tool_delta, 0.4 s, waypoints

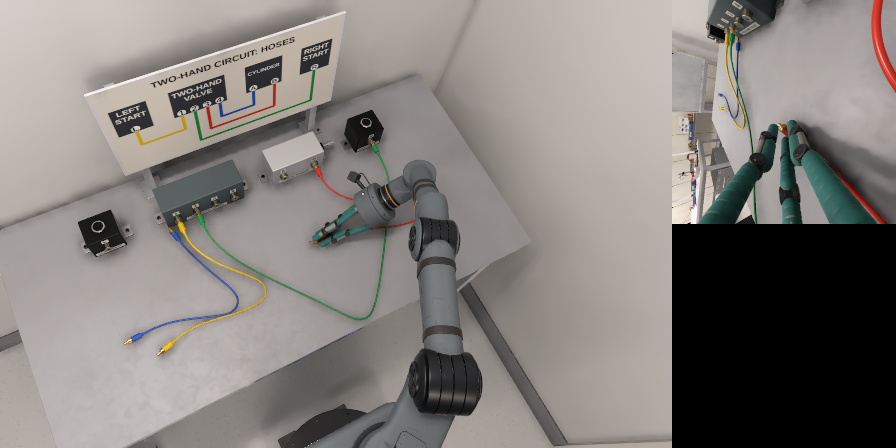R 108 1305 520, -73 62 -29, -2 40 92, 18. Camera 1326, 10 91 39, 99 -11 0

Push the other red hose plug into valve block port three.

R500499501500500500482
